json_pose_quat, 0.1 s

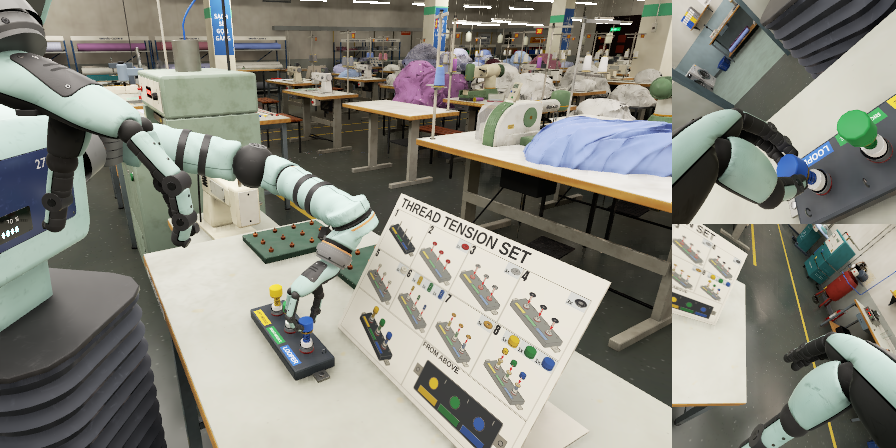R 468 -310 1224, 0 0 -100, 100 0 0, 81, tips 13 -10 103, 18 89 104, 3 90 105. L 504 90 882, -1 -3 -100, 65 76 -3, 17, tips 14 -25 103, 20 -54 105, 5 -56 104. Base. Camera 663 -575 1336, -14 92 -37, 99 15 -1
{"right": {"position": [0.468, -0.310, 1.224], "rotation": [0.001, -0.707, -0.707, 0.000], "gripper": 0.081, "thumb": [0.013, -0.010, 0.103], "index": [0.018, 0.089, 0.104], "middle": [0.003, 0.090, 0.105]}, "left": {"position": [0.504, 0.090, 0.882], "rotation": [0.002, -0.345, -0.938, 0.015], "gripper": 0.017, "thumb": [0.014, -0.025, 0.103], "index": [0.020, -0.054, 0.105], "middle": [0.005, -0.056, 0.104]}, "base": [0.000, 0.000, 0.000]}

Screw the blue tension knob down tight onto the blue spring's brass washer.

{"right": {"rotation": [0.001, -0.707, -0.707, -0.001]}, "left": {"position": [0.505, 0.088, 0.883], "rotation": [0.004, -0.437, -0.899, 0.010], "gripper": 0.002, "thumb": [0.013, -0.049, 0.093], "index": [0.018, -0.041, 0.100], "middle": [0.004, -0.042, 0.099]}, "base": [0.000, 0.000, 0.001]}
